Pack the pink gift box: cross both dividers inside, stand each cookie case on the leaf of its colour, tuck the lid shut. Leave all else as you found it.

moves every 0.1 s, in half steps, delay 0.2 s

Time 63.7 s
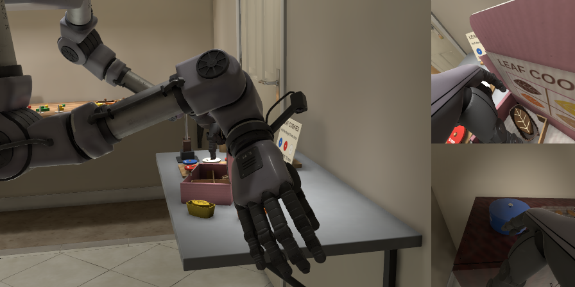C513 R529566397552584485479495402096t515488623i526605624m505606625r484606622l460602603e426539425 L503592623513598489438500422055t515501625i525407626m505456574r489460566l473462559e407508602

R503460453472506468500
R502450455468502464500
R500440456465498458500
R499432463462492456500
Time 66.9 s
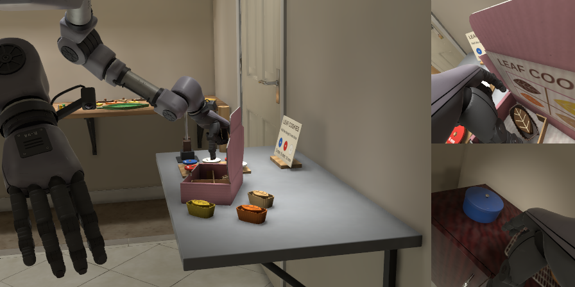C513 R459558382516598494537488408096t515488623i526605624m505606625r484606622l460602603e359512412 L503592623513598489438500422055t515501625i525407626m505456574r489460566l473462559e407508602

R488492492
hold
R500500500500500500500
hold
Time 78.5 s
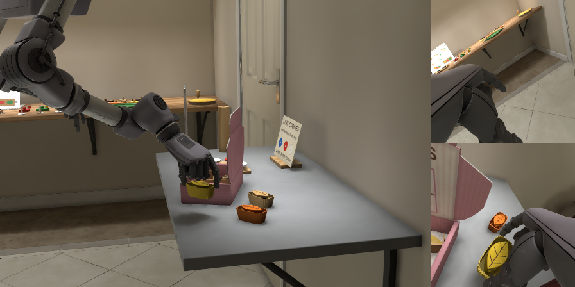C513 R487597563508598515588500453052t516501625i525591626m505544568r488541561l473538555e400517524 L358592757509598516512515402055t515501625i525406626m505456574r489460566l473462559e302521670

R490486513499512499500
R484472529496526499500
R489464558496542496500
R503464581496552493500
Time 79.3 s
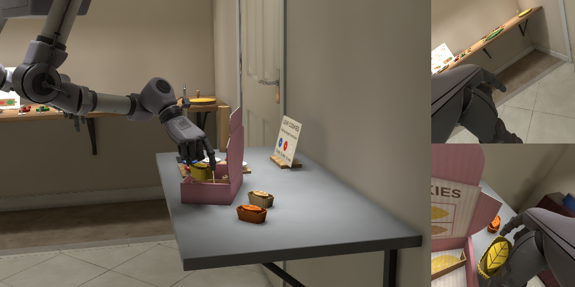C513 R488588584517598507555496416052t516501625i525591626m505544568r488541561l473538555e396533561 L358592757509598516512515402055t515501625i525406626m505456574r489460566l473462559e302521670

R542520557503544503500
R532524533501530501500
R516518512501516501500
hold
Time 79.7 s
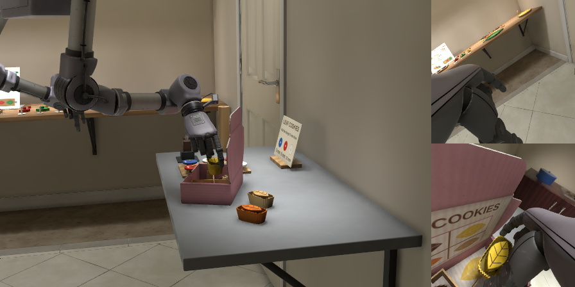C513 R497592597517598504524499403051t515501624i525591626m505544568r488541561l473538555e412538579 L359592757509598516512515402055t515501625i525406626m505456574r489460566l473462559e302521670

hold
hold
hold
R510516501
R518530504500502500500
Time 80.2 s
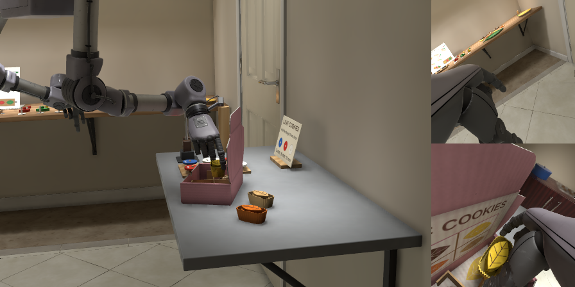C513 R497593597517598504522500402051t515501624i525591626m505544568r488541561l473538555e413539579 L358592757509598516512515402055t515501625i525406626m505456574r489460566l473462559e302521670

R516536504
R506530503
R497526500
R499522499
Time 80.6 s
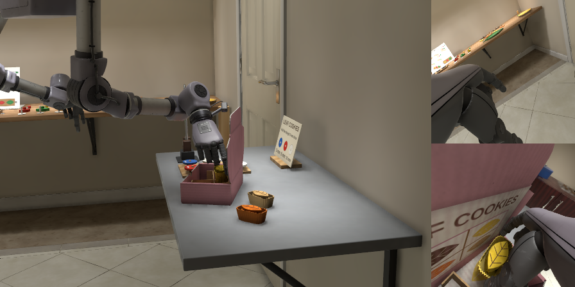C513 R500598598517598504521500402051t515501624i525591626m505544568r488541561l473538555e417539580 L359592757509598516512515402055t515501625i525406626m505456574r489460566l473462559e302521670

R501522499500498500500
R501520499500496500500
R503518497500494500500
R506516494500492500500
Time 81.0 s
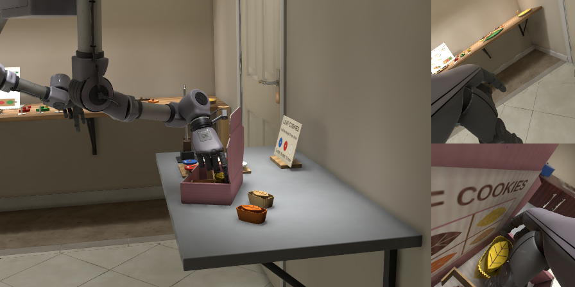C513 R500603597517599504522500402051t515501624i525591626m505544568r488541561l473538555e418539580 L358592757509598516512515402055t515501625i525406626m505456574r489460566l473462559e302521670

R506516494
R501514499
R499514501
R499512501
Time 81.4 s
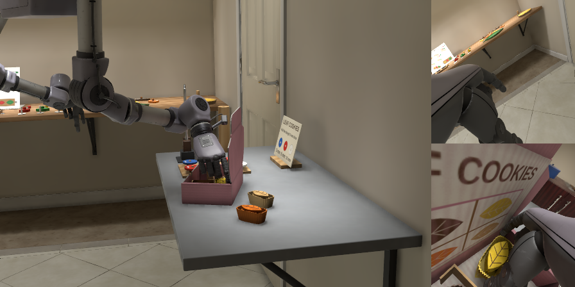C513 R501607596516599504526500403051t515501624i525591626m505544568r488541561l473538555e419539579 L358592757509598516512515402055t515501625i525406626m505456574r489460566l473462559e302521670

R500508500
hold
R500500500
hold
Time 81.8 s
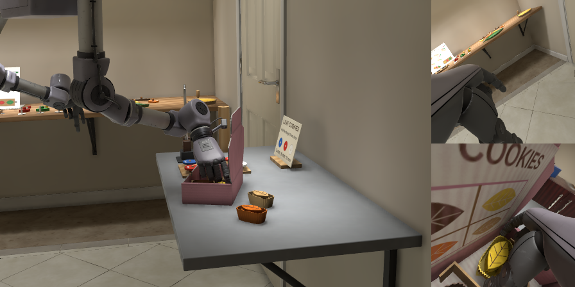C513 R501609597517599504526500403051t515501624i525591626m505544568r488541561l473538555e419539579 L358592757509598516512515402055t515501625i525406626m505456574r489460566l473462559e302521670

hold
hold
hold
hold
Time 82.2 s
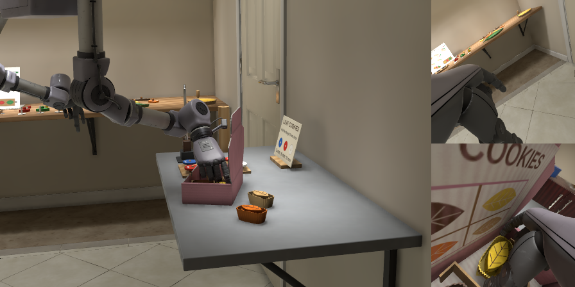C513 R500609597517599504526500403051t515501624i525591626m505544568r488541561l473538555e419539579 L358592757509598516512515402055t515501625i525406626m505456574r489460566l473462559e302521670

hold
Rt500503500i500497500
Rt500499500i500499500
Ri500501500
Rt500499500
Ri500501500
Rt500498500i500501500m500500503r500499502l500500502
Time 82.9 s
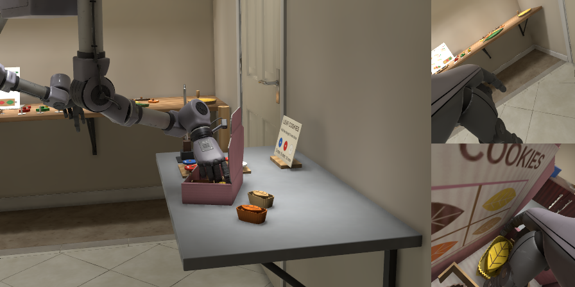C513 R500609597517599504526500403053t515500624i525592626m505544568r488541561l473538555e419539579 L358592757509598516512515402055t515501625i525406626m505456574r489460566l473462559e302521670

R499496499m500500504r500499504l500499503
R499486499t500499500i500501500m500500505l500499504
R499476501r500500503
R500466500
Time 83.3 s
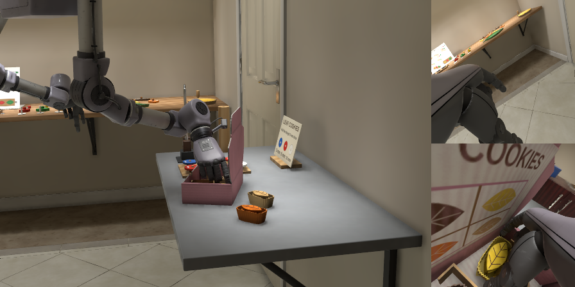C513 R500608597517599504526500403055t515498624i525593626m505543571r489540563l473538557e418539579 L358592757509598516512515402055t515501625i525406626m505456574r489460566l473462559e302521670

R499456501
R496448502m500500501
R493446502r500500501l500500501
R490452502
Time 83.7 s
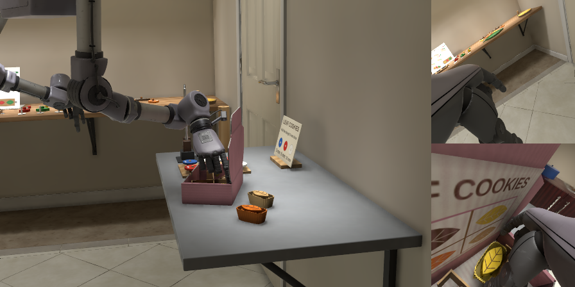C513 R500600597517599504526500403055t515499624i525594626m505543573r489540565l473538559e416539578 L358592757509598516512515402055t515501625i525406626m505456574r489460566l473462559e302521670

R492466500
hold
hold
R500500500
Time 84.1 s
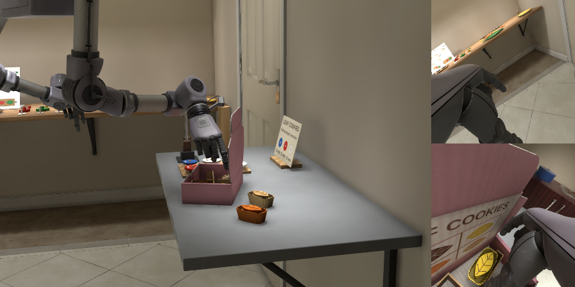C513 R498592597517598504526500403055t515499624i525594626m505543574r489540566l473538560e413539579 L358592757509598516512515402055t515501625i525406626m505456574r489460566l473462559e302521670

hold
R496494499503496506500t500497500i500504500
R487486493506488514500t500496500
R477470489509474522500
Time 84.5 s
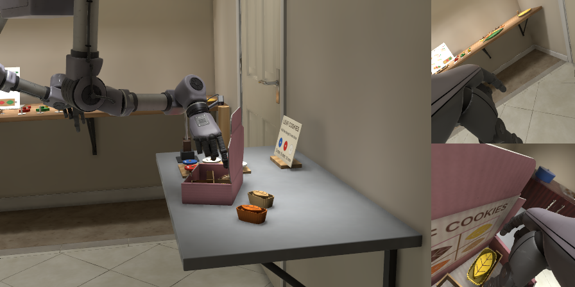C513 R498591597515599505527501404056t515498624i525595626m505543574r489540566l473538560e413539578 L358592757509598516512515402055t515501625i525406626m505456574r489460566l473462559e302521670

R470454494511460529500i500501500
R472440501512446528500
R479432510513440521500
R485430516513436512500
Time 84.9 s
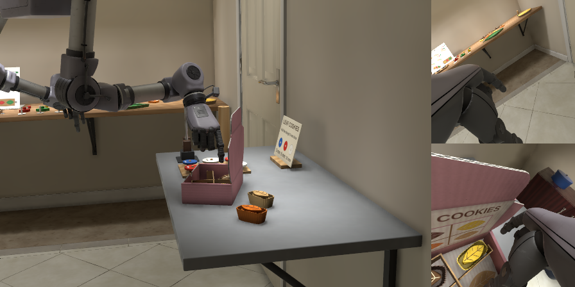C513 R492582596495599514550515415061t515495624i525598626m505543574r489540566l473538560e410538573 L358592757509598516512515402055t515501625i525406626m505456574r489460566l473462559e302521670

R491428521511432505500
R496432521510432501500
R502432521508432497500
R509438520507432496500
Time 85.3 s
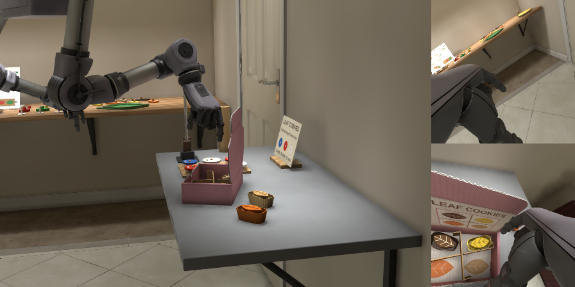C513 R489567600482597516583524449061t515495624i525598626m505543574r489540566l473538560e407537570 L358592757509598516512515402055t515501625i525406626m505456574r489460566l473462559e302521670

R515442519504432493500
R522446518500432489500
R526452516495434487500
R534462513491436486500
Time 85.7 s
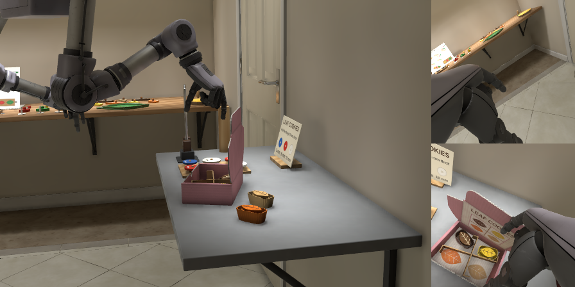C513 R492555604481598508598519495061t515495624i525598626m505543574r489540566l473538560e413538566 L358592757509598516512515402055t515501625i525406626m505456574r489460566l473462559e302521670

R541472509487438485500
R548482505481438485500
R552490500478438485500
R555500497476438488500
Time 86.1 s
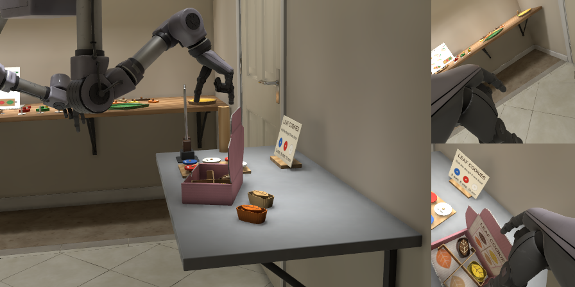C513 R500549605491599492592511539061t515495624i525598626m505543574r489540566l473538560e426538559 L358592757509598516512515402055t515501625i525406626m505456574r489460566l473462559e302521670

R555510492473440491500
R554520490472440495500
R551530488470438499500
R546540483473440505500
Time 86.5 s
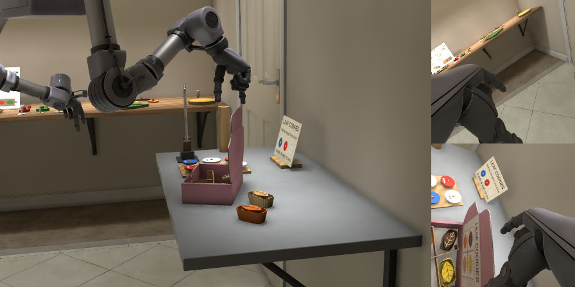C513 R513550603506596472567517572061t515495624i525598626m505543574r489540566l473538560e441535550 L358592757509598516512515402055t515501625i525406626m505456574r489460566l473462559e302521670

R543548481473440511500
R542556474476440516500
R536562471482440519500
R530566463485438522500
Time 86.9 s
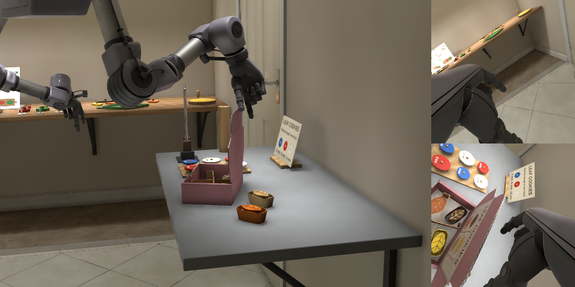C513 R522560599515590458529536589061t515495624i525598626m505543574r489540566l473538560e453531547 L358592757509598516512515402055t515501625i525406626m505456574r489460566l473462559e302521670

R526566458489436523500
R520566453496436524500
R513562446503438525500
R506562436508438527500
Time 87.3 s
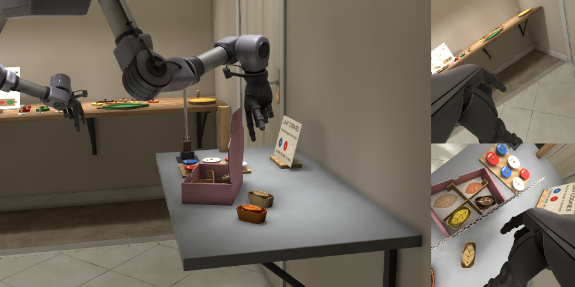C513 R528574590520589459481544588061t515495624i525598626m505543574r489540566l473538560e461526543 L358592757509598516512515402055t515501625i525406626m505456574r489460566l473462559e302521670

R501560432513440527500
R494560425520442525500
R488560414529442522500
R478556407536448520500
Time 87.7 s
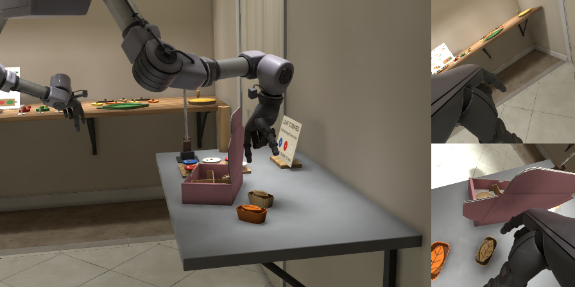C513 R528587577516596476438529573061t515495624i525598626m505543574r489540566l473538560e468520538 L358592757509598516512515402055t515501625i525406626m505456574r489460566l473462559e302521670

R468550406541454517500
R463540417540462513500
R466528437531474508500
R477516464521486504500
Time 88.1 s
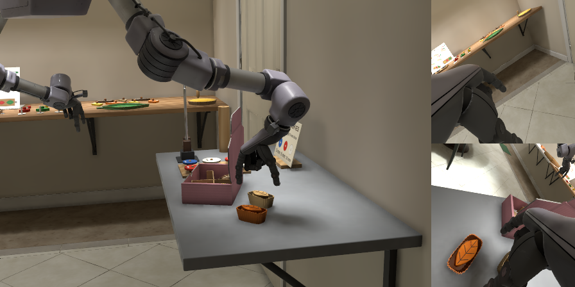C513 R522598559507599507414503552061t515495624i525598626m505543574r489540566l473538560e471514532 L358592757509598516512515402055t515501625i525406626m505456574r489460566l473462559e302521670

R490508482510494501500
hold
hold
hold
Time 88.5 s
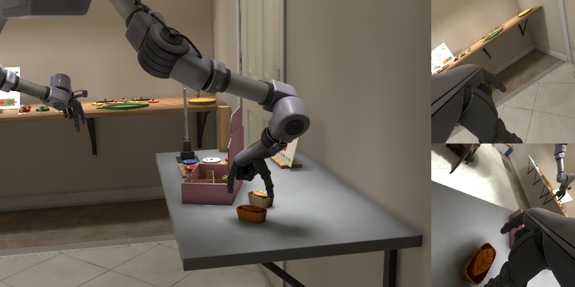C513 R519600554505598517411496546061t515495624i525598626m505543574r489540566l473538560e471513531 L358592757509598516512515402055t515501625i525406626m505456574r489460566l473462559e302521670

R504514498500498500500
R506530497
R503538500500498500500
R501538499
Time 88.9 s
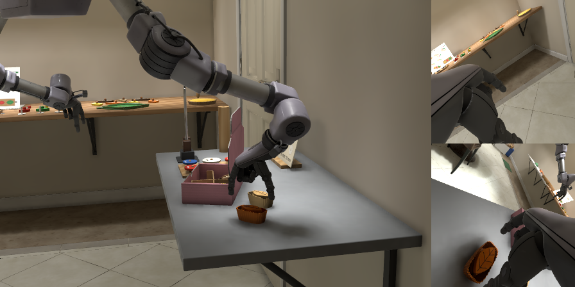C513 R520603554505598517411496545061t515495624i525598626m505543574r489540566l473538560e473515535 L358592757509598516512515402055t515501625i525406626m505456574r489460566l473462559e302521670

R501534499
R501526501
hold
R500504500
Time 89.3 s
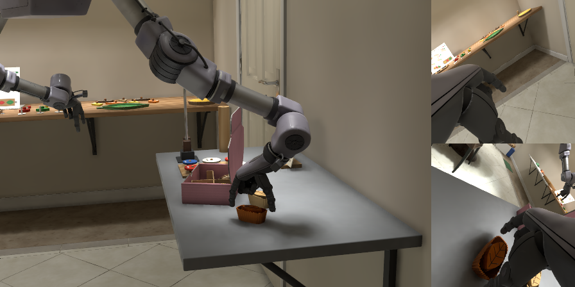C513 R520610554505598517411496545061t515495624i525598626m505543574r489540566l473538560e476517544 L358592757509598516512515402055t515501625i525406626m505456574r489460566l473462559e302521670

hold
hold
Rt500503500i500499500
Rt500506500i500496500
hold
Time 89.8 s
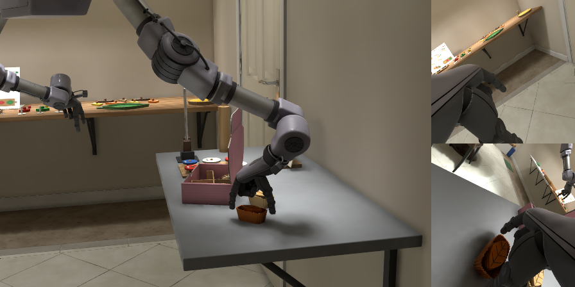C513 R520610554505598517411497545056t515499624i525595626m505543574r489540566l473538560e476518545 L358592757509598516512515402055t515501625i525406626m505456574r489460566l473462559e302521670

Rt500506500i500496500
Rt500506500i500496500
Rt500501500i500501500
Rt500505501i500496501m500500499r500500499l500500499
Rm500500497r500500497l500500498
Ri499494500l500500497
Rm500500497r500500497
R500498500m500500497r500500497l500500498
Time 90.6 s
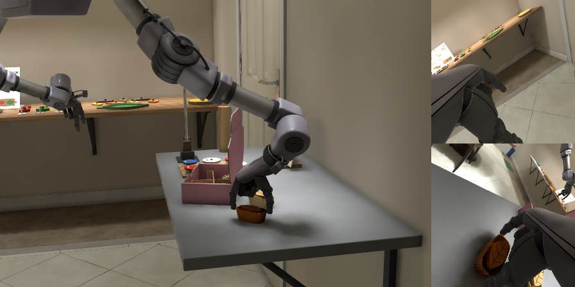C513 R520610554505598517411497545051t515502625i525594626m505543572r489540564l473538558e476518545 L358592757509598516512515402055t515501625i525406626m505456574r489460566l473462559e302521670

R500488500r500501498l500501498
R501476499
R501458499
R501446499
